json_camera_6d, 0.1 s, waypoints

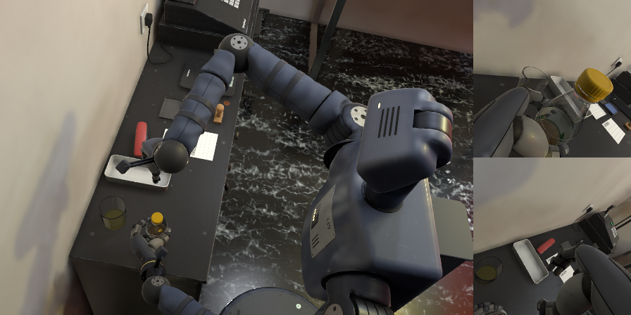R -221 32 1152, -15 58 80, -36 -79 50, 46, tips 15 16 124, 23 77 125, 6 77 125, -10 40 66, -22 39 59. L -234 205 1291, 32 -42 85, 91 37 -16, 50, tips 16 -13 124, 24 -76 125, 6 -80 126, -10 -43 56, -22 -42 51. Camera 1281, 14 -59 -80
{"right": {"position": [-0.221, 0.032, 1.152], "rotation": [-0.923, 0.209, -0.324, -0.355, -0.788, 0.502], "gripper": 0.046, "thumb": [0.015, 0.016, 0.124], "index": [0.023, 0.077, 0.125], "middle": [0.006, 0.077, 0.125], "ring": [-0.010, 0.040, 0.066], "little": [-0.022, 0.039, 0.059]}, "left": {"position": [-0.234, 0.205, 1.291], "rotation": [0.252, -0.828, -0.501, 0.914, 0.373, -0.157], "gripper": 0.050, "thumb": [0.016, -0.013, 0.124], "index": [0.024, -0.076, 0.125], "middle": [0.006, -0.080, 0.126], "ring": [-0.010, -0.043, 0.056], "little": [-0.022, -0.042, 0.051]}}

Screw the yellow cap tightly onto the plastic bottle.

{"right": {"position": [-0.221, 0.032, 1.152], "rotation": [-0.922, 0.212, -0.324, -0.358, -0.787, 0.502], "gripper": 0.046, "thumb": [0.015, 0.016, 0.124], "index": [0.024, 0.078, 0.126], "middle": [0.007, 0.078, 0.125], "ring": [-0.010, 0.041, 0.066], "little": [-0.021, 0.039, 0.059]}, "left": {"position": [-0.235, 0.200, 1.296], "rotation": [0.231, -0.872, -0.432, 0.920, 0.340, -0.194], "gripper": 0.036, "thumb": [0.017, -0.032, 0.122], "index": [0.023, -0.067, 0.123], "middle": [0.005, -0.070, 0.123], "ring": [-0.010, -0.044, 0.055], "little": [-0.021, -0.041, 0.052]}}
